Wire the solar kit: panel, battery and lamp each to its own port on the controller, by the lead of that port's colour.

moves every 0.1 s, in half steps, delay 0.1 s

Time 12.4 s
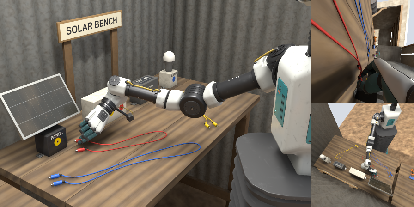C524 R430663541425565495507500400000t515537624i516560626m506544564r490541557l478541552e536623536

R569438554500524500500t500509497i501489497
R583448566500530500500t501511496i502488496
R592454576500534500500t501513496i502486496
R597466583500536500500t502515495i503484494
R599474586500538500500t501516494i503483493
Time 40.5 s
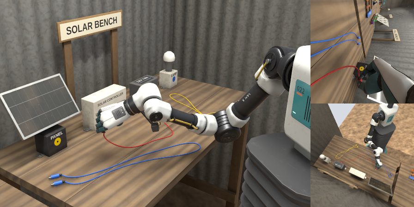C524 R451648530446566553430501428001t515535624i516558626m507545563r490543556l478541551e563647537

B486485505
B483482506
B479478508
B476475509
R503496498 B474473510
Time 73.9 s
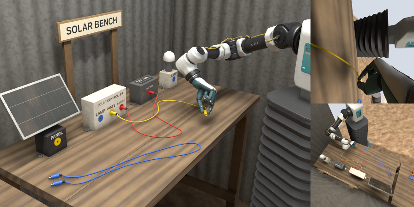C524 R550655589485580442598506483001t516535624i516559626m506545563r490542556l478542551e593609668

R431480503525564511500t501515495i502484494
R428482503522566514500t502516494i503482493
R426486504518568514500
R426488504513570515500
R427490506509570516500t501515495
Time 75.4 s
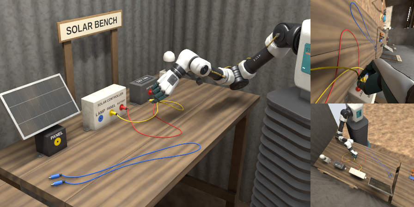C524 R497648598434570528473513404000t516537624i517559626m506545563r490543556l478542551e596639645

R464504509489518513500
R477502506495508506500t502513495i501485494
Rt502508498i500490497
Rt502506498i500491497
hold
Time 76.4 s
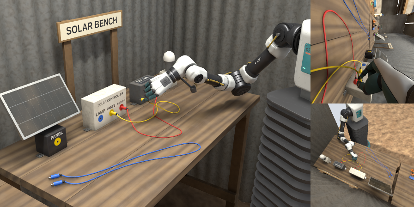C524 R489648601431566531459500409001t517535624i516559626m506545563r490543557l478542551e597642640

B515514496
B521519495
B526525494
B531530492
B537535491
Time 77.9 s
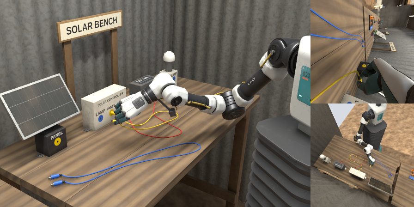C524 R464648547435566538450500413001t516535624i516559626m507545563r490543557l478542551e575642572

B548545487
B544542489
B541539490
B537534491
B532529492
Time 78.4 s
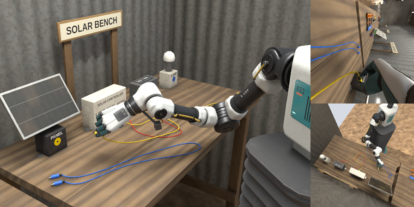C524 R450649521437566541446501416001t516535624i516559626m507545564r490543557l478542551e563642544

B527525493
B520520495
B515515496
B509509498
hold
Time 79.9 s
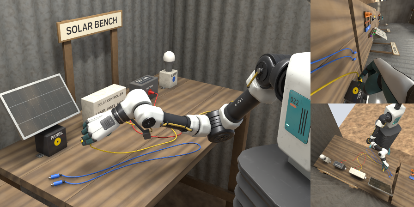C524 R442648508438566542444500417001t516535624i516559626m507545564r490543557l478542551e556642528

R456524524499506498500i502489497r500500499
R445530533499506498500
R437530539499506498500i501489496
R433528541t501512496i502487495
R438520537500504500500t501514495i502485494
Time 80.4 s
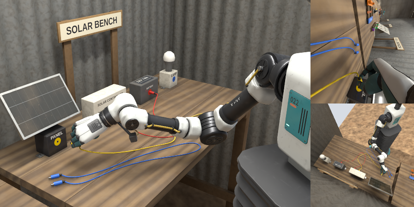C524 R430655516440567544441500420001t515536624i516559626m507545563r490543556l478542551e549642523

R447514533t502517494i503483493
R462506525t502519493i503481492
R476500518t503521492i504479491
R489496508t502519493i503481492
Rt502512496i502488496
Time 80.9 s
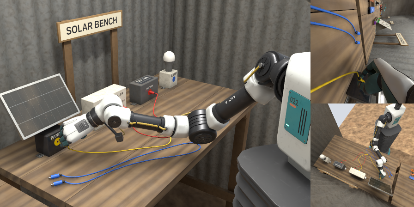C524 R419659523441567545439501420000t515536624i516558626m507545563r490543556l478542551e539638519

Rt501509497i501490497
hold
hold
Ri502489496
hold
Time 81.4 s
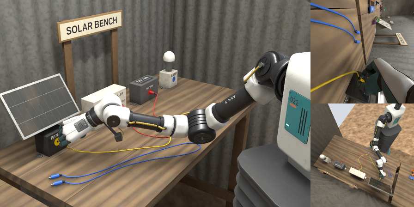C524 R419659523441567545439501420001t515536624i516559626m507545563r490543556l478542551e539638519

hold
R503494498
hold
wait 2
R501498502t502513496i502487495
R500498503i502486495
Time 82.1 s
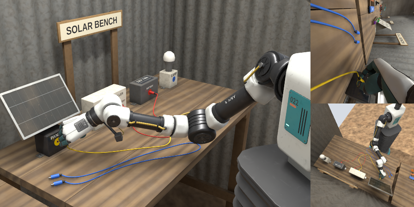C524 R419659523441567545439501420001t515536624i516559626m507545563r490543556l478542551e539638519

R498498501
R498496501
R497496502
R495494504
R494494505500498500500
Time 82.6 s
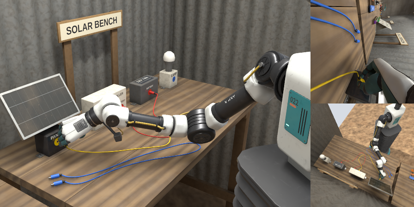C524 R418659523441567545439501420000t515536624i516559626m507545563r490543556l478542551e538638519

R494494505498496501500
R493496507501494502500t502515495i503484495
R493496510501492502500t501518493i503481493
R492496513t500521492i504479491
R491496514500494500500t499523490i504476489
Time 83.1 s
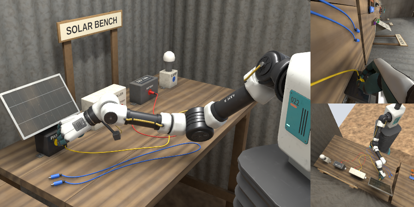C524 R417659524440567543442500419000t518536624i516558626m507545563r490543556l478542551e536636519

Rt500526489i505473487
Rt500529487i502471485
Rt501528487
hold
hold
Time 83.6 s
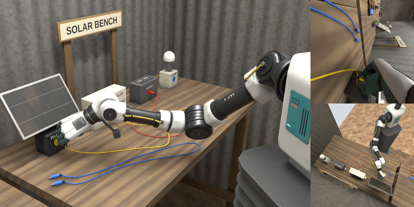C524 R416659525438568540445500416000t517537624i517557625m507545563r490543556l478542551e536635521

R495496506t500515494i502485494
R498496504t500499500i500499500
R500498503t500497500i500502500
R501498502t500496500i500504500
R503498498t499494500i499506499m500500502r500499502l500499501
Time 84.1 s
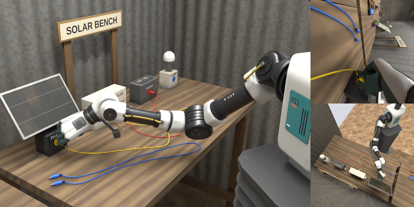C524 R416659525438567541445500417001t517536624i516559626m507545563r490543556l478542551e536635521

Rt499494500i499505499m500497504r500500504l500500503
R511496492502500503500t498496501m500499507r500499504l500499503
R518498487i499501500m500500504r500498506l501498506
R521502485504500505500m500500503r500498505
R519502486m500500502r500499504l500500503
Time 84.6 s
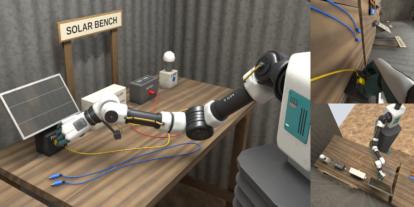C524 R417659525438566542445500417010t516529624i516566625m507543568r490542560l478541554e538636521

R515502489502500503500r500500502l500500502
Ri500499500m500500502r500500502
Rm500500502
Rm500500502l501500501
Rm500500502
R502496499m499500502
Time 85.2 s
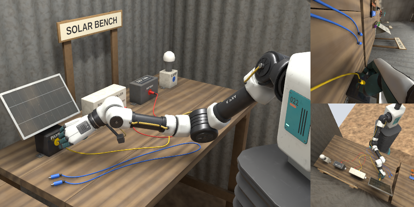C524 R419660523436564543445500417010t515529625i515565625m507543572r490540566l479539559e541638521

R501498502
R501500502m500501502
Rm500501501
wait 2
Rt499506500i500496500
hold
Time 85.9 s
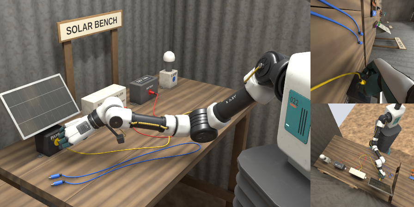C524 R419661523436564543445500417010t515529625i515565625m506543574r490540566l479539559e541638521

Rt500506500i500496500
Rt500506499i500495500
Rt500506499
Rt500501500i500495500
Rt501507498i501493498
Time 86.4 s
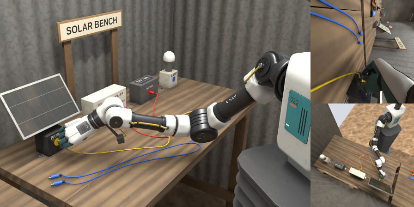C524 R419661523436564543445500417000t515536625i516560626m506543574r490540566l479539559e541638521

Rt502520492i503480492m500500497r500500497l500500498
Rt504533484i506470484
Rt504534482i506469482m500500497r500500497l501500497
Rt505534482i507469482m500500497r500500497l501501497
Rt504531485i506472485m500500497r500500497
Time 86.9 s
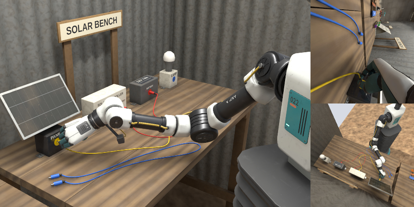C524 R419661523436564543445500417000t515539624i517555625m506544571r490540563l479539557e541638521

Rt503525489i504477489m500500497l500500498
Rt504529486i505473486m500500497r500500497l500500498
Rt504533483i506470483m500500497l500500498
Rt505534482i507469482m500500497r500501497l500501498
R500492500t504531485i505471485m500500497l500501498
R497490502t505534482i506469482m500500497r500501498
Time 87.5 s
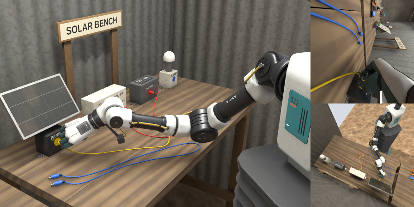C524 R419661523436564543445500417000t515539624i517556625m506544566r490540559l479540553e541638521

R494488505m500501498r500501498l500501498
R489490508i506468482m500501498
R484490512r500501499
R482492516
R480492517501500502500
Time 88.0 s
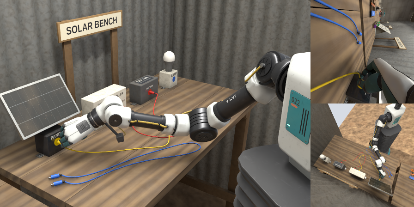C524 R419660523437565542445500417000t517539624i517555625m506545563r490542556l478542551e539638521

R479494518
R483494517
R485494516502500503500
R491496511
R496498505
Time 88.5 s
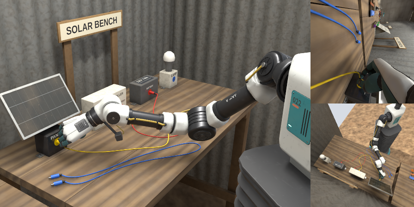C524 R418659524437566541445499416000t518539624i517556625m506545562r490542556l478542551e538636521

R503498500
R508498497
hold
R505498496
hold
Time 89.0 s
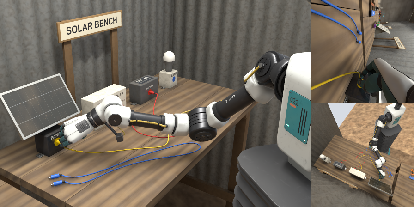C524 R418660523436564542445499416000t516540624i517556625m506545562r490542556l478542551e540638522

hold
Rt504530485i506470484r499501500
Rt503521490i504478489m500500502r500500501l500499501
Rt501503498i501495497m500499507r500499506l501498505
Rt500490501i499507500m500500507r500497507l501498508
Rt500489501i499509501m500499509r500498508
Rt500488501i499509501
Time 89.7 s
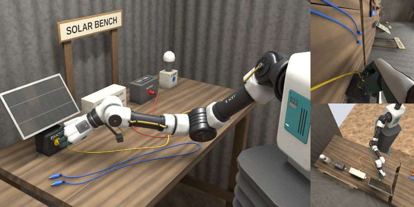C524 R418660523436564542445500417000t515539623i516557625m506544566r490541559l478540553e540638521

Rt499494500i499505500r500500502l500500502
Rt500499500i500501500m500500502r500501501
Ri500499500
hold
R503492498
R513474491
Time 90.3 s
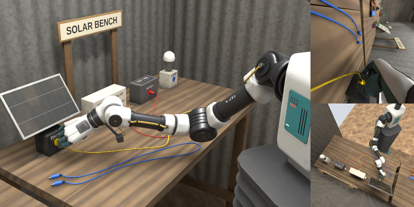C524 R419660523436564542445500416011t515529624i515565625m507544574r490541566l479539559e540638521

R524454478500496500500
R533440461500482500500
R536438444500464500500
R533454439500446500500
R525472440500436497500
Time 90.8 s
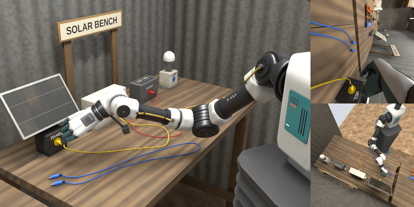C524 R423651516432564535454500411010t515529624i515565625m507544574r490541566l479539559e543637526

R518490443500432497500
R512498445499432498500
R507506448499430498500
R503510453499430498500
R499514458499436498500
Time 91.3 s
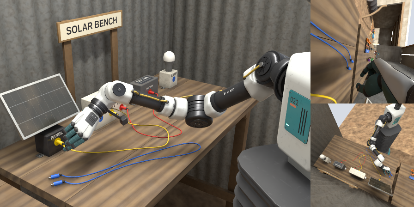C524 R427649501425565492511501401010t515529624i515565625m507544574r490541566l479539559e538629531

R499516464497446500500
R497516472499460498500
R499514481500474500500
R500508490
R502502496500496500500
